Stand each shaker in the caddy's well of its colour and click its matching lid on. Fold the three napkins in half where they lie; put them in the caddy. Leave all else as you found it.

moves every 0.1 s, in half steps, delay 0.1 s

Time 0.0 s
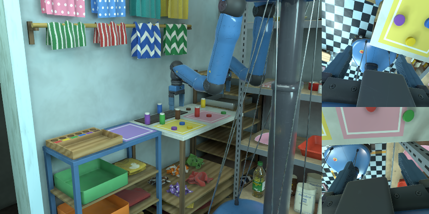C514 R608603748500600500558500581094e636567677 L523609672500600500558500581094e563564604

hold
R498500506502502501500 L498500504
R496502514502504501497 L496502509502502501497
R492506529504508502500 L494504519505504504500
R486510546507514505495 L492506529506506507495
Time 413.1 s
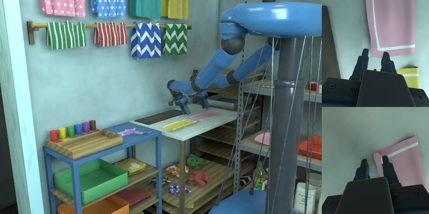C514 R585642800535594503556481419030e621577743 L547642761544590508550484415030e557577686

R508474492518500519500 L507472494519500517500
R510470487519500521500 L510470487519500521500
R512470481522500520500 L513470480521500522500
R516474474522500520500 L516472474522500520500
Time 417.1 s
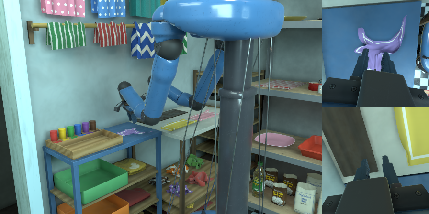C514 R493631726506595530563520425030e551598663 L459631684515592535557521421030e489598596

hold
R499498497498492499510 L500500500500500500520
R497498492497482501500 L496500498498498499500
R496496483495468502500 L493500495496496500500
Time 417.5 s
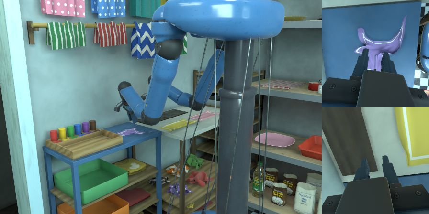C514 R493631726504596529567519428030e551598663 L459631684515592535557521421030e489598596

R497494477491454500500 L492500494495496502500
R496492474488442502500 L490500493493494501500
R493494471487434501519 L488500493491492500500
R492496468487430499500 L487502490491490500500
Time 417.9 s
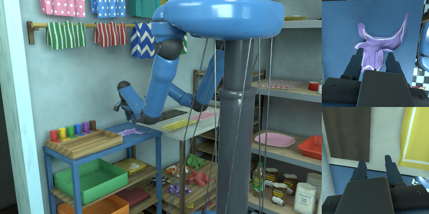C514 R492630720493597522589516457047e554600661 L457631682513594531561517422050e488597597

R489496469490430498500 L485502489489490500500
R490498472495430496500 L483502488489490500500
R491498476503430493500 L482502490488490502500
R489500476506430492500 L482500490488490502500
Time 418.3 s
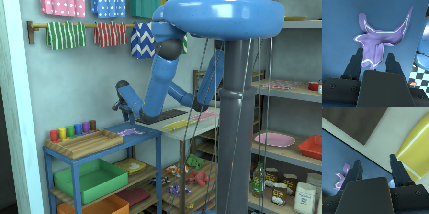C514 R490629714488599511599512509059e555600661 L453632680511596525567512426050e486596598

R487502475507430490500 L485500489488490502500
R486502477507430490500 L485502489489490500500
R485502478506430492521 L487502490491490500500
R485504478504430491500 L487502490490490502500
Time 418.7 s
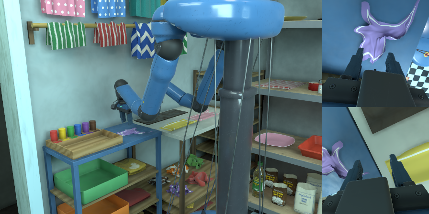C514 R487630709489599510580503559059e554600659 L450632678509598517572506431050e485594601

R485506478504430491500 L491502492488490502508
R483506479503430493500 L490502493488490502500
R481506479503430493500 L490504493489490500500
R481508479501430492500 L487508494490488502500
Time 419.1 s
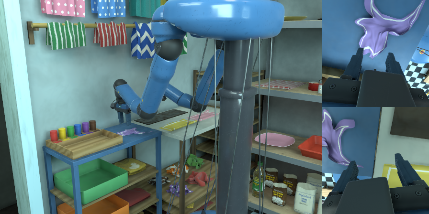C514 R483631704491599507538497592080e552600659 L447633676507599510577501437050e483593603

R481510479502430490514 L485512494494488504500
R478510480501430492500 L489514495494488504500
R478512480501430494500 L491516496494486504500
R476518479499430493500 L494514499496488505500
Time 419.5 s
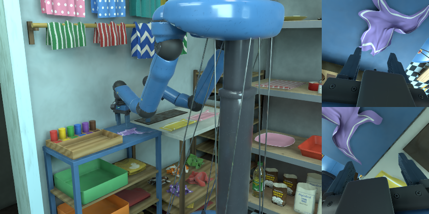C514 R479633699495600504484495599094e549598659 L445636675504600504583499444058e483592604

R473522477497432492500 L496512500494490504500
R472520479498438495500 L496510500494492504500
R478518482498446495500 L496510498497494503500
R484512487497462497500 L498506499499496502500
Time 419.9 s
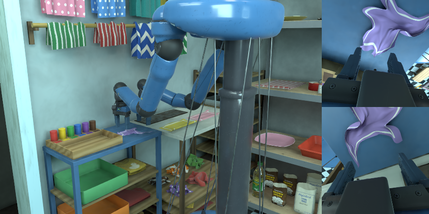C514 R473638695499600501439498579094e544596659 L443639675500600500587500451058e483591606

R492508492498478499500 L500502500499496502500
R497504497500490500500
L501500498500500500500
hold
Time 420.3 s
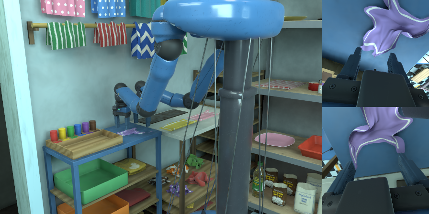C514 R471640693500600500427500568094e542595659 L443640675500600500588500453058e483591606

hold
R497504497 L502504501500504500488
R493510495 L505508504500508500500
R491520492 L508516506500512500500
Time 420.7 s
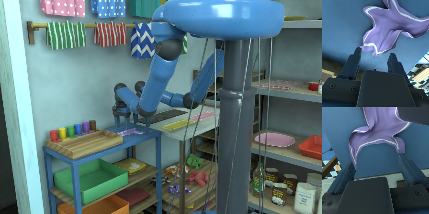C514 R471641693500600500427500569094e542595659 L444640675500600500587500451058e483591606

R489528491 L508522508500516500500
R492524494 L507524505
R496516498 L504522502
R500512500 L502518501
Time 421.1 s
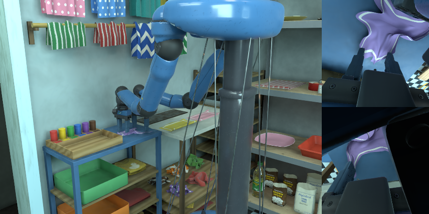C514 R469646691500600500427500569094e541595658 L445645676500600500583500444046e483591606

R501512498 L500512500
R501510498 L500510500
R500510500 L501510498
R500508500 L500508500
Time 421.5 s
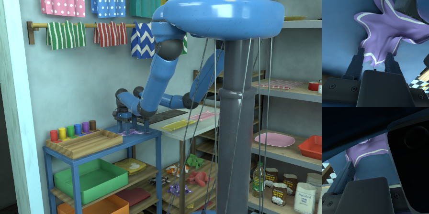C514 R469648691500600500427500569094e541595658 L445648676500600500583500444046e484591606

R502506501 L500508500
R502508501 L500508500
R500510500 L500510500
hold
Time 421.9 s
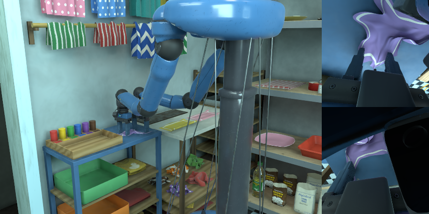C514 R469649691500600500427500569094e541595658 L445649676500600500583500444046e483591606

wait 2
R503510503 L499510497500502500504
R504512506 L496512494500504500507
R505512509 L494512493
R506512511 L493512491498502499511
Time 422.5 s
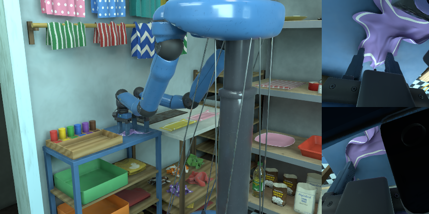C514 R469649691499600500427500569094e541595658 L445649676500600500582500443046e483591606

R506512511 L493512491498504499500
R508512512 L495512491499504502504
R508512512 L494512489
R506512511 L494512489498504499504
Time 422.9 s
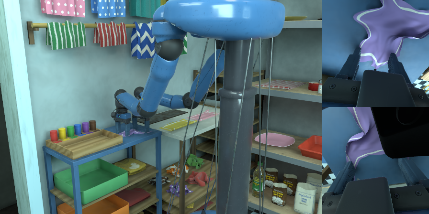C514 R469649693499600499427500569094e541595659 L444649675500600501581500441060e483591605

R506512511 L494512489
R506512511 L493512491499504502504
R506512511 L493512491
R508512512 L493512491497502501503
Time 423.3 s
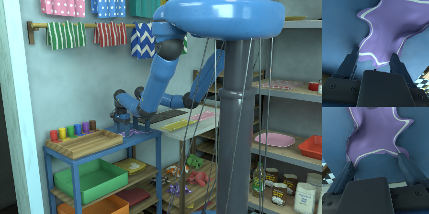C514 R470649694499600499427500569094e542595659 L443649674500600501579500439067e483592604

R508512512 L491512490497504501500
R506512511 L494512489499504502504
R506512511 L494510489
R506512511 L493512491497504501500
